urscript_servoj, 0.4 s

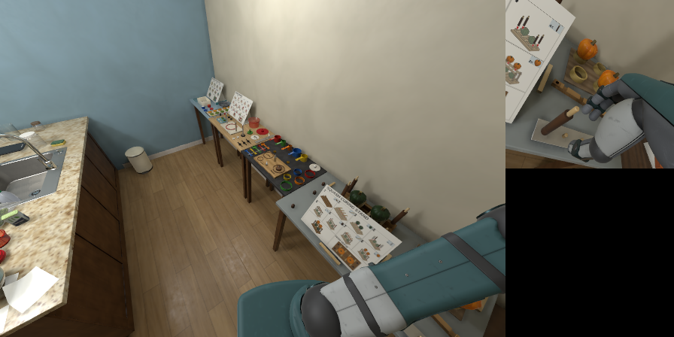R joints 80 40 140 -40 0, 141 -391 233, 1 -3 -100, 17 -99 3, 41, tips 15 19 124, 23 75 125, 7 75 125. Torso joints 936. Base. Camera 22 166 1033, 73 -6 -68, -8 -100 0
servoj([1.4034, 0.7059, 2.4522, -0.6907, 0.0006])
rq_move(146)
set_thumb([0.015, 0.019, 0.124])
set_index([0.023, 0.075, 0.125])
set_middle([0.007, 0.075, 0.125])
set_torso([0.936])
set_base([0.000, 0.000, 0.0000])

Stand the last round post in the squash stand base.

servoj([1.3973, 0.7202, 2.3717, -0.6144, 0.0069])
set_index([0.023, 0.074, 0.125])
set_base([0.000, 0.000, -0.0006])
